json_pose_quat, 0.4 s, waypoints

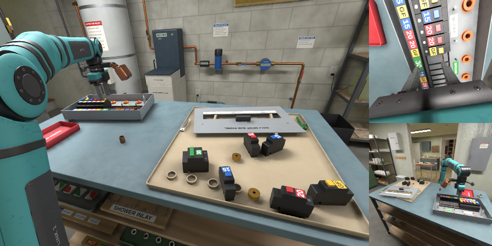R 561 572 995, 0 0 -100, 82 57 0, 53. Base. Camera 191 -280 1268, 66 57 -49, 63 -78 -6
{"arm": {"position": [0.561, 0.572, 0.995], "rotation": [0.001, -0.466, -0.885, 0.000], "gripper": 0.053}, "base": [0.000, 0.000, 0.000]}

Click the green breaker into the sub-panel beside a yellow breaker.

{"arm": {"position": [0.545, 0.411, 1.000], "rotation": [0.001, -0.293, -0.956, 0.002]}}
